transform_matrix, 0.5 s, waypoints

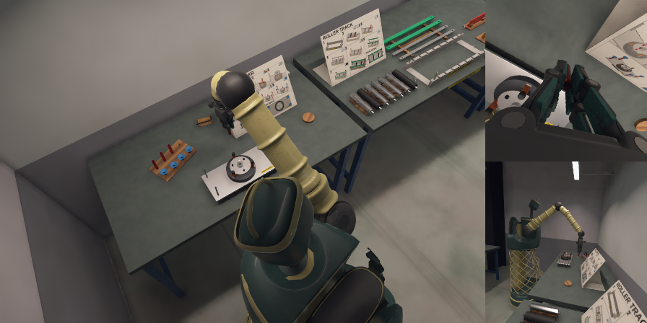R 780 -377 1039, 1 -1 -100, 3 -100 1, 11. Base. Camera -115 219 2289, 45 -33 -83, -70 -71 -11
matrix: 0.999 0.034 0.010 0.780 0.035 -0.999 -0.007 -0.377 0.010 0.007 -1.000 1.039; gripper: 0.011
base: 0.000 0.000 0.000

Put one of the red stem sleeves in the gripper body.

matrix: 1.000 0.005 0.005 0.657 0.005 -1.000 -0.008 -0.463 0.005 0.008 -1.000 1.061; gripper: 0.000
